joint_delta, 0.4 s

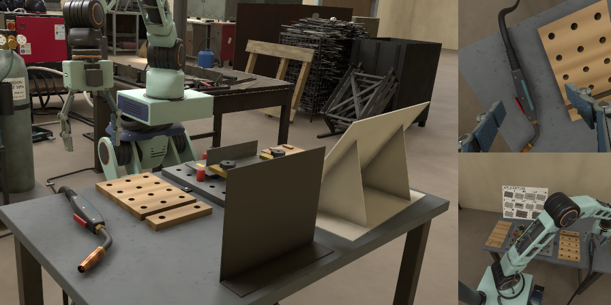R joints 53 36 -1 82 7 57 -49, 401 -457 164, 12 -1 -99, 13 99 0, 96. Torso joints 312. Base. Camera 1360 -931 488, -69 65 -31, 67 74 7

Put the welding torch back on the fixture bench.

done
